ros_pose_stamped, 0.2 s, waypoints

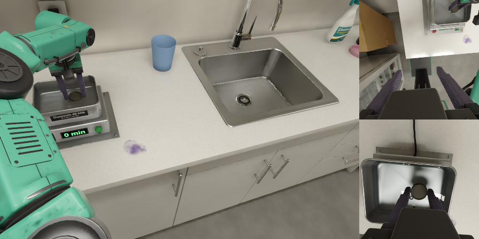R 595 -202 111, 6 0 -100, 0 -100 0, 38. L 392 -4 374, 0 0 -100, 0 -100 0, 80. Camera -20 -260 674, 59 -30 -75, -34 -94 11
right_pose: {position: {x: 0.5946, y: -0.2022, z: 0.1112}, orientation: {x: 0.999, y: -0.002, z: 0.032, w: 0.001}}
right_gripper: {position: 0.0385}
left_pose: {position: {x: 0.3915, y: -0.0044, z: 0.3742}, orientation: {x: -1.000, y: 0.000, z: 0.001, w: 0.000}}
left_gripper: {position: 0.0800}

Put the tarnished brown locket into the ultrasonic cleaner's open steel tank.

right_pose: {position: {x: 0.5948, y: -0.2028, z: 0.0806}, orientation: {x: 0.999, y: -0.002, z: 0.035, w: 0.002}}
right_gripper: {position: 0.0564}
left_pose: {position: {x: 0.3911, y: -0.0046, z: 0.3743}, orientation: {x: -1.000, y: 0.000, z: 0.001, w: 0.000}}
